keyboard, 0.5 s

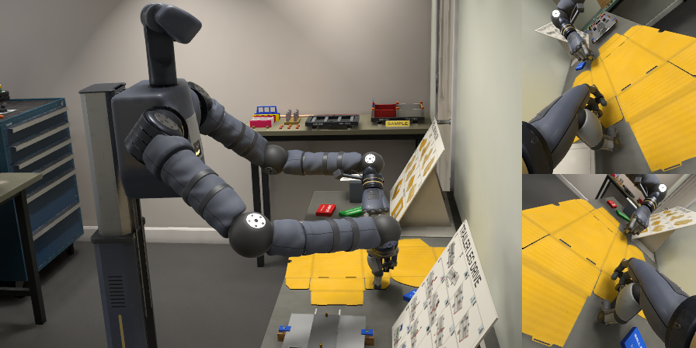R 243 721 1483, 2 99 11, 11 -11 99, 28, tips 16 18 106, 16 77 108, 6 44 74, -10 40 66, -21 39 60. L 277 721 1788, -1 99 -11, 11 11 99, 27, tips 16 -18 106, 16 -76 107, 6 -44 75, -10 -40 66, -22 -39 60. Base. Camera 736, -2 28 96, 100 6 0

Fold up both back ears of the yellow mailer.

R> f12 w1 x1 L> f12 w1 x1
